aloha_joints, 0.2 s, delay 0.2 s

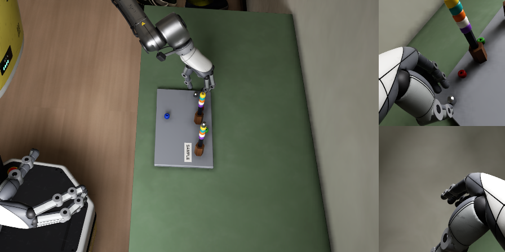R joints -8 37 65 130 -80 68 -107, 362 -418 558, 54 84 7, 84 -54 -4, 104, tips 9 -10 133, 25 112 135, 7 113 135, -11 113 131. L joints 23 51 -50 108 25 -53 44, 597 263 48, 0 0 -100, -96 29 0, 28, tips 15 -29 134, 26 -72 136, 7 -73 135, -11 -44 71. Torso joints 828. Base. Camera 586 -930 1444, 0 60 -80, 99 11 9
[0.393, 0.894, -0.866, 1.884, 0.438, -0.919, 0.764, 0.27, 0.015, -0.029, 0.134, 0.026, -0.072, 0.136, 0.007, -0.073, 0.135, -0.011, -0.044, 0.071, -0.147, 0.640, 1.143, 2.263, -1.400, 1.184, -1.867, 1.00, 0.009, -0.010, 0.133, 0.025, 0.112, 0.135, 0.007, 0.113, 0.135, -0.011, 0.113, 0.131, 0.828, 0.000, 0.000, 0.000]

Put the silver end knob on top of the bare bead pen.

[0.392, 0.885, -0.868, 1.871, 0.431, -0.913, 0.762, 0.27, 0.015, -0.029, 0.134, 0.026, -0.073, 0.136, 0.007, -0.073, 0.135, -0.011, -0.044, 0.071, -0.147, 0.640, 1.143, 2.263, -1.400, 1.184, -1.867, 1.00, 0.009, -0.010, 0.133, 0.025, 0.112, 0.135, 0.007, 0.113, 0.135, -0.011, 0.113, 0.131, 0.828, 0.000, 0.000, 0.000]
